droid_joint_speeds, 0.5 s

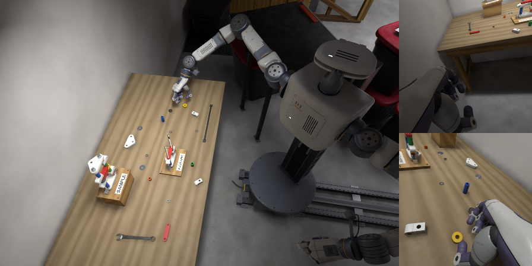R joints 59 108 -90 92 147 -34 -39, 369 -586 38, 4 37 -93, 99 -11 0, 21, tips 17 22 107, 16 72 108, 7 44 75, -10 40 66, -22 39 60. L joints 67 95 -71 119 112 -47 -2, 430 338 139, -11 -33 -94, -92 39 -3, 16, tips 18 -26 107, 17 -68 108, 6 -44 74, -10 -40 66, -21 -39 59. Torso joints 607. Base. Camera 833 285 1157, -30 -47 -83, -81 59 -4

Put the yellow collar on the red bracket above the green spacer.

[0.06, -0.08, -0.20, 0.00, 0.12, 0.14, -0.16, 0.77, 0.000, 0.000, 0.000, 0.000, 0.000, 0.000, 0.000, 0.000, 0.000, 0.000, 0.000, 0.000, 0.000, 0.000, 0.000, 0.00, 0.00, 0.00, 0.00, 0.00, 0.00, 0.00, 0.84, 0.000, 0.000, 0.000, 0.000, 0.000, 0.000, 0.000, 0.000, 0.000, 0.000, 0.000, 0.000, 0.000, 0.000, 0.000, 0.000, 0.000, 0.000, 0.000]
